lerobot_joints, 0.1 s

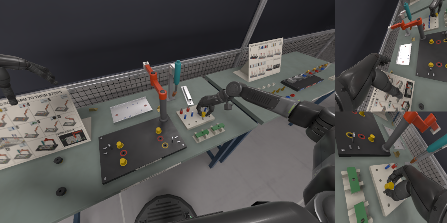R joints 71 59 -83 84 106 -49 -44, 506 -292 84, 0 -1 -100, 54 84 0, 15, tips 16 30 124, 24 60 125, 6 60 125, -10 42 56, -22 42 51. L joints 83 70 -50 97 97 -87 -8, 451 361 371, 0 0 -100, -82 57 0, 96, tips 15 12 123, 21 -106 124, 4 -106 125, -13 -107 122, -28 -104 102. Torso joints 371. Base. Head -9 47. Camera 72 -12 613, 67 -11 -73, -15 -99 0
{"right_j1.pos": 70.6, "right_j2.pos": 59.4, "right_j3.pos": -83.5, "right_j4.pos": 84.2, "right_j5.pos": 106.0, "right_j6.pos": -49.1, "right_j7.pos": -44.0, "right_grip.pos": 16, "right_thumb_x.pos": 15.7, "right_thumb_y.pos": 29.8, "right_thumb_z.pos": 124.3, "right_index_x.pos": 23.7, "right_index_y.pos": 60.3, "right_index_z.pos": 125.1, "right_middle_x.pos": 5.9, "right_middle_y.pos": 60.0, "right_middle_z.pos": 125.1, "right_ring_x.pos": -10.0, "right_ring_y.pos": 42.1, "right_ring_z.pos": 56.1, "right_little_x.pos": -22.0, "right_little_y.pos": 42.1, "right_little_z.pos": 51.0, "left_j1.pos": 82.8, "left_j2.pos": 70.2, "left_j3.pos": -49.6, "left_j4.pos": 96.7, "left_j5.pos": 96.8, "left_j6.pos": -86.6, "left_j7.pos": -7.6, "left_grip.pos": 100, "left_thumb_x.pos": 15.1, "left_thumb_y.pos": 12.0, "left_thumb_z.pos": 123.1, "left_index_x.pos": 21.1, "left_index_y.pos": -105.7, "left_index_z.pos": 124.2, "left_middle_x.pos": 4.0, "left_middle_y.pos": -106.2, "left_middle_z.pos": 125.3, "left_ring_x.pos": -12.5, "left_ring_y.pos": -106.9, "left_ring_z.pos": 121.5, "left_little_x.pos": -28.1, "left_little_y.pos": -104.4, "left_little_z.pos": 102.2, "t1.pos": 371.2, "forward.pos": 0.0, "left.pos": 0.0, "turn_left.pos": 0.0, "pan.pos": -8.9, "tilt.pos": 46.9}

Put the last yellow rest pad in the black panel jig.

{"right_j1.pos": 71.6, "right_j2.pos": 59.3, "right_j3.pos": -85.8, "right_j4.pos": 94.6, "right_j5.pos": 95.9, "right_j6.pos": -44.6, "right_j7.pos": -27.2, "right_grip.pos": 1, "right_thumb_x.pos": 17.5, "right_thumb_y.pos": 49.9, "right_thumb_z.pos": 117.6, "right_index_x.pos": 22.0, "right_index_y.pos": 51.6, "right_index_z.pos": 122.1, "right_middle_x.pos": 5.7, "right_middle_y.pos": 50.7, "right_middle_z.pos": 120.9, "right_ring_x.pos": -10.1, "right_ring_y.pos": 42.9, "right_ring_z.pos": 55.9, "right_little_x.pos": -21.4, "right_little_y.pos": 41.9, "right_little_z.pos": 51.4, "left_j1.pos": 82.8, "left_j2.pos": 70.1, "left_j3.pos": -49.6, "left_j4.pos": 96.7, "left_j5.pos": 96.8, "left_j6.pos": -86.6, "left_j7.pos": -7.6, "left_grip.pos": 100, "left_thumb_x.pos": 15.1, "left_thumb_y.pos": 12.0, "left_thumb_z.pos": 123.1, "left_index_x.pos": 21.1, "left_index_y.pos": -105.7, "left_index_z.pos": 124.2, "left_middle_x.pos": 4.0, "left_middle_y.pos": -106.2, "left_middle_z.pos": 125.3, "left_ring_x.pos": -12.5, "left_ring_y.pos": -106.9, "left_ring_z.pos": 121.5, "left_little_x.pos": -28.1, "left_little_y.pos": -104.4, "left_little_z.pos": 102.2, "t1.pos": 371.2, "forward.pos": 0.0, "left.pos": 0.0, "turn_left.pos": 0.0, "pan.pos": -8.9, "tilt.pos": 46.9}
